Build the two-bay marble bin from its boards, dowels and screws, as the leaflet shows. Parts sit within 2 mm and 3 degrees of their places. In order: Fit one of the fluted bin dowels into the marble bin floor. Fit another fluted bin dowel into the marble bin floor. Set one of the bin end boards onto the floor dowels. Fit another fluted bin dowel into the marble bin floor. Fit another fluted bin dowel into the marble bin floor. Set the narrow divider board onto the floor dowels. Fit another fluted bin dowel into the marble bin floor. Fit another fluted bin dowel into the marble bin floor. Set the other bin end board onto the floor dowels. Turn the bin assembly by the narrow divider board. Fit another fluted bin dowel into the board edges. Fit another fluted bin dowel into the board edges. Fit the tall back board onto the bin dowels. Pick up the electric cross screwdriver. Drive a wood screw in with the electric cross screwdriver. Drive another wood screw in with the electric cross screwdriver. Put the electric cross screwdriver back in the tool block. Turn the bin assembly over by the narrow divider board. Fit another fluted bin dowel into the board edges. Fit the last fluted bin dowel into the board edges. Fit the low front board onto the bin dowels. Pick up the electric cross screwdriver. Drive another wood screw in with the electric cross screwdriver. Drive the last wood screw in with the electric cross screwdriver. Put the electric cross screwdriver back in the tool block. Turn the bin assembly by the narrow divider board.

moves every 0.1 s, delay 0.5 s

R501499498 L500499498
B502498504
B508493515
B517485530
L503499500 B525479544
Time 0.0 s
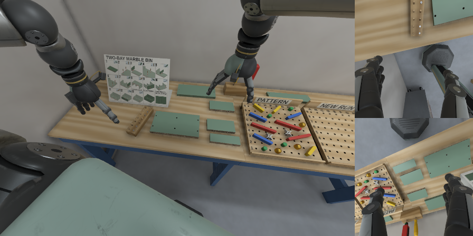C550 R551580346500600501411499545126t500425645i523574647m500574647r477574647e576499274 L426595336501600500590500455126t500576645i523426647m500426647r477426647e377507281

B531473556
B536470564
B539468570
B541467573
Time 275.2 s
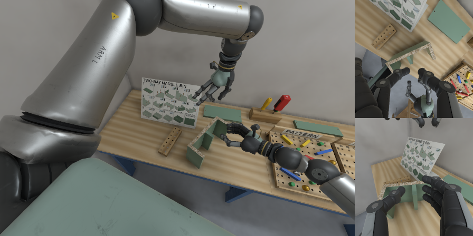C550 R561629334438536570574498567036t500472645i523526647m500526647r477526647e631593214 L548601363500600500596500527017t500518645i523398629m500484647r477398629e480514332

B535470573
B536469575
B535470574
B533472570
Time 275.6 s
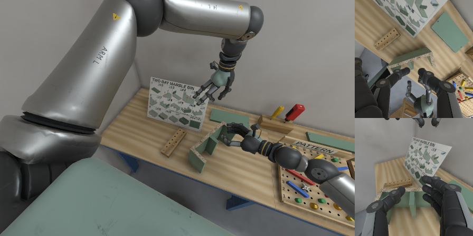C550 R561630334438536570574498567036t500472645i523526647m500526647r477526647e632593217 L548602364500600500596500527017t500518645i523398629m500484647r477398629e479514333

B530474564
B526477556
B520481545
B515486532
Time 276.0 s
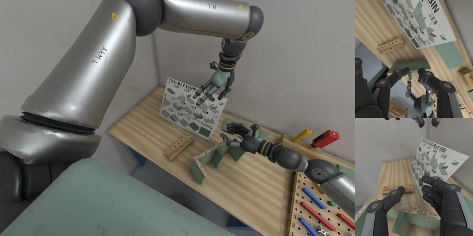C550 R560629334437536569574498567036t500472645i523526647m500526647r477526647e632593217 L547602363500600500596500527017t500518645i523398629m500484647r477398629e478514332

B508492518
hold
hold
L497499498
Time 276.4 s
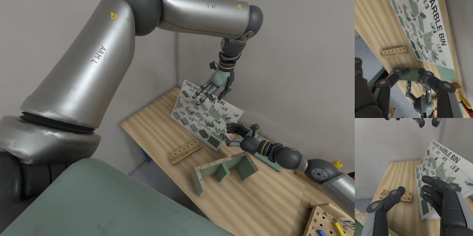C550 R560629333437536569574498568036t500472645i523526647m500526647r477526647e630593214 L547602363500600500596500527017t500518645i523398629m500484647r477398629e478514331

hold
hold
hold
hold
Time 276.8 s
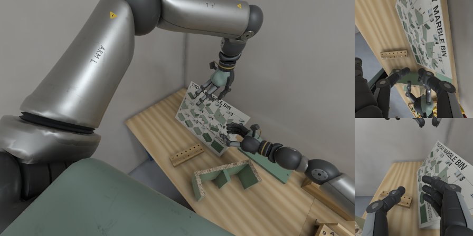C550 R560629333437536569574498567036t500472645i523526647m500526647r477526647e629593211 L547602363500600500596500527017t500518645i523398629m500484647r477398629e478514331

hold
hold
hold
R511498493497500497500t500498500i500503500m500503500r500503500
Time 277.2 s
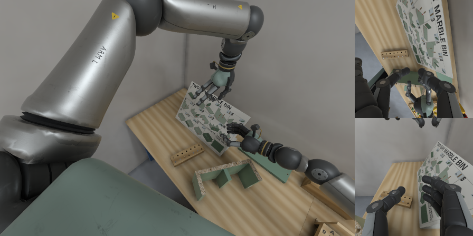C550 R561629334438536570574498567036t500472645i523526647m500526647r477526647e630593212 L547602363500600500596500527017t500518645i523398629m500484647r477398629e480514332

R525497488493500494500t500494500i500507500m500506500r500506500
R539502490489500490500t500491500i500510500m500510500r500509500
R546512496485500486500t500488500i500511500m500511500r500511500
R549518504481500483500t500487500i500512500m500512500r500512500
